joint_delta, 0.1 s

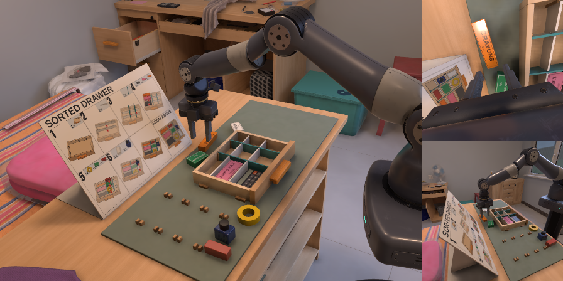R joints 22 73 39 0 68 77, 653 -241 66, -1 0 -100, -99 15 1, 43. Torso joints 512. Base. Camera 284 801 741, 26 -81 -53, -96 -26 -7

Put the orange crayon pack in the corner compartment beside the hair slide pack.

R499501503500494501500 B500500500
